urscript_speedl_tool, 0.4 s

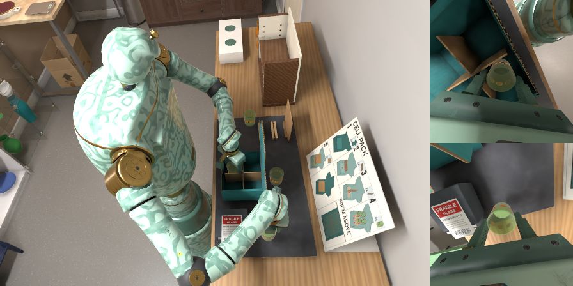R 68 1023 345, -2 100 1, 99 2 -10, 56. L -50 1079 638, 1 100 -1, -69 1 72, 60. Base. Camera 1158, -10 81 58, 99 12 0

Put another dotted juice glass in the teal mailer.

speedl(in_tool([0.152, -0.131, -0.104, 0.03, 0.03, 0.69]), a=5) # right
rq_move(137) # right
speedl(in_tool([0.001, 0.002, -0.086, 0.00, 0.00, 0.00]), a=5) # left
rq_move(116) # left
set_base([0.000, 0.000, 0.000])
